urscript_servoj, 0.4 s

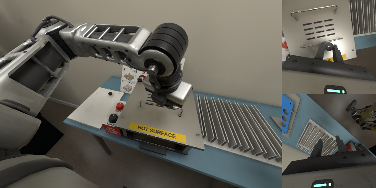R joints 117 90 -91 124 -77 108 -17, 311 -374 1132, 9 0 -100, -80 60 -7, 43. L joints 102 26 -84 127 -99 89 -97, 361 22 1103, 40 -13 -91, -32 -95 0, 26. Torso joints 464. Base. Head 20 42. Camera 118 29 1343, 70 26 -67, 35 -94 0
servoj([2.0504, 1.5642, -1.5825, 2.1600, -1.3495, 1.8819, -0.3006]) # right
rq_move(155) # right
servoj([1.7840, 0.4553, -1.4735, 2.2241, -1.7356, 1.5547, -1.6944]) # left
rq_move(195) # left
set_torso([0.464])
set_base([0.000, 0.000, 0.0000])
set_head([0.3538, 0.7330])

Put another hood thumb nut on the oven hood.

servoj([1.7588, 0.1323, -1.5088, 2.0847, -1.8032, 1.5187, -1.6433]) # left
rq_move(255) # left
set_base([0.000, 0.000, 0.0002])
set_head([0.3518, 0.7330])
